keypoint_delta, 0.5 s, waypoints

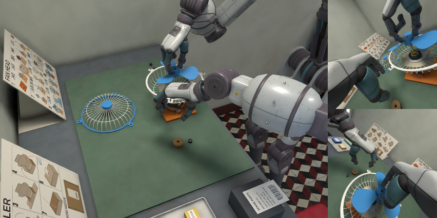R 29 621 909, 1 100 -1, -77 0 -64, 18, tips 21 31 153, 23 82 155, 9 55 79. L 21 686 727, -19 98 9, 89 21 -41, 58, tips 21 -18 153, 34 -97 155, 9 -97 155. Base. Camera 844, -1 68 73, 100 2 0

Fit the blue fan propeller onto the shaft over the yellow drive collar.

R500518501490499491513500511t502517496i503484496m500500500 L500500500496499502504501499t500501500i500501500m500500500 B500500500
